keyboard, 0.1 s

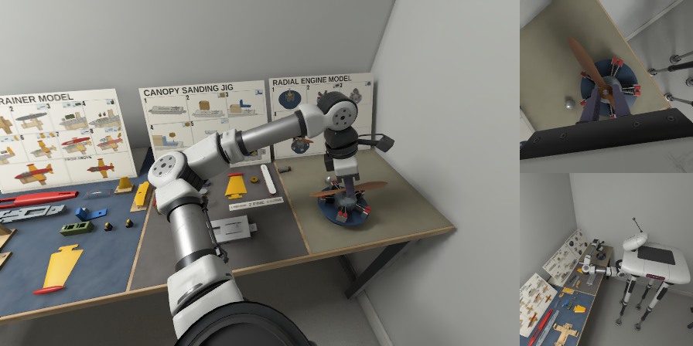R 241 384 359, 39 92 -7, -19 0 -98, 22. Base. Head -11 43. Camera 497, 0 68 73, 100 0 0

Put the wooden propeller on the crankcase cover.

> x22
